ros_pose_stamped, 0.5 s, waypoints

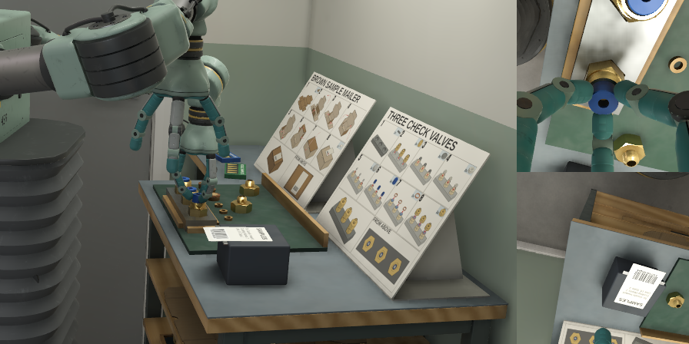R 403 -135 256, 0 0 -100, 0 100 0, 142, tips 0 -82 147, 71 41 147, -71 41 147. L 422 251 78, 0 0 -100, 44 90 0, 19, tips 0 19 146, 16 -8 146, -14 -8 146. Base. Camera 502 -1451 572, 2 97 -25, 100 0 7
right_pose: {position: {x: 0.4033, y: -0.1352, z: 0.2563}, orientation: {x: -0.002, y: -1.000, z: 0.000, w: 0.002}}
right_gripper: {position: 0.1421}
right_thumb: {thumb_x: 0.0000, thumb_y: -0.0818, thumb_z: 0.1467}
right_index: {index_x: 0.0707, index_y: 0.0408, index_z: 0.1467}
right_middle: {middle_x: -0.0707, middle_y: 0.0408, middle_z: 0.1467}
left_pose: {position: {x: 0.4217, y: 0.2512, z: 0.0778}, orientation: {x: -0.224, y: -0.975, z: 0.001, w: 0.001}}
left_gripper: {position: 0.0191}
left_thumb: {thumb_x: 0.0000, thumb_y: 0.0187, thumb_z: 0.1462}
left_index: {index_x: 0.0156, index_y: -0.0084, index_z: 0.1462}
left_middle: {middle_x: -0.0140, middle_y: -0.0083, middle_z: 0.1462}
base: {forward: 0.0000, left: 0.0000, turn_left: 0.000}

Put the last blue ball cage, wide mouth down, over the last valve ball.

right_pose: {position: {x: 0.4033, y: -0.1353, z: 0.2562}, orientation: {x: -0.002, y: -1.000, z: 0.000, w: 0.001}}
left_pose: {position: {x: 0.4219, y: 0.2520, z: 0.0753}, orientation: {x: -0.224, y: -0.975, z: 0.001, w: 0.001}}
left_gripper: {position: 0.0054}
left_thumb: {thumb_x: 0.0000, thumb_y: 0.0180, thumb_z: 0.1455}
left_index: {index_x: 0.0149, index_y: -0.0078, index_z: 0.1457}
left_middle: {middle_x: -0.0138, middle_y: -0.0072, middle_z: 0.1456}
base: {forward: -0.0002, left: -0.0001, turn_left: 0.000}
